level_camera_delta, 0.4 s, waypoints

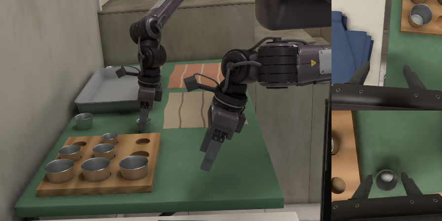R -110 524 1285, -21 98 1, 5 0 100, 64. L 51 443 868, -39 92 2, 6 0 100, 75. Base. Camera 556, -3 36 93, 100 8 0

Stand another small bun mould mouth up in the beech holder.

R500500500500500500494 L500500500 B499501500
